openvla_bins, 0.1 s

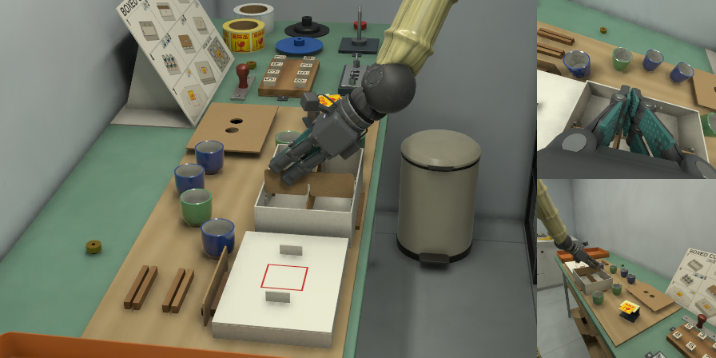R 30 -18 1523, -70 56 45, 18 -47 86, 3. Base. Camera 1614, -3 -88 -47

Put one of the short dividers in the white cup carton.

128 136 132 128 128 128 0 128 128 128
